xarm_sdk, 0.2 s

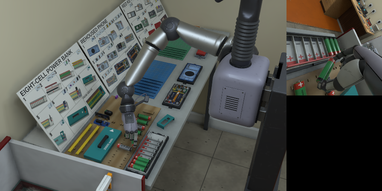R 399 88 54, 1 0 -100, -54 84 -1, 39, tips 12 4 105, 13 74 105, 5 38 53, -8 36 47. Base. Camera -64 1010 1065, 33 -72 -61, -92 -40 -1
arm.set_servo_cartesian([398.9, 88.2, 54.0, -179.6, 0.2, -147.6])
arm.set_gripper_position(415)
arm.move_thumb(12.3, 4.1, 104.6)
arm.move_index(13.1, 74.4, 105.4)
arm.move_middle(5.1, 37.7, 53.1)
arm.move_ring(-8.4, 35.6, 46.9)
base.move(0.0, 0.0, 0.0)

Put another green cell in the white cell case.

arm.set_servo_cartesian([381.7, 96.4, 55.8, -180.2, 0.0, -181.6])
arm.set_gripper_position(253)
arm.move_thumb(13.6, 27.8, 102.3)
arm.move_index(14.6, 50.9, 103.1)
arm.move_middle(5.1, 37.8, 53.1)
arm.move_ring(-8.4, 35.6, 46.8)
